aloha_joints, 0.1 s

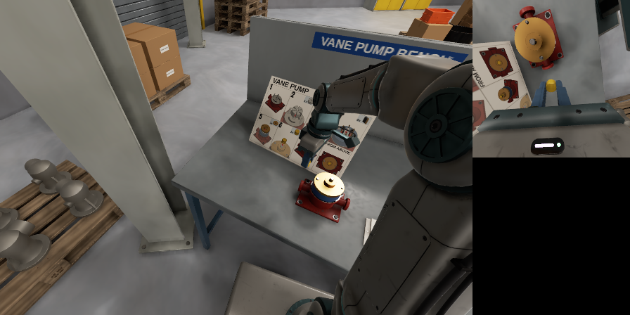R joints -10 12 4 111 -1 57 -52, 477 100 1035, 0 0 -100, -91 41 0, 20. Torso joints 505. Base. Camera -2 176 1516, 64 22 -74, 32 -95 0
[-0.169, 0.212, 0.071, 1.942, -0.011, 0.990, -0.900, 0.18, 0.505, 0.000, 0.000, 0.000]

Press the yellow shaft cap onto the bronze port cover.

[-0.076, 0.180, 0.029, 1.979, -0.005, 0.988, -1.036, 0.08, 0.505, 0.000, 0.000, 0.000]
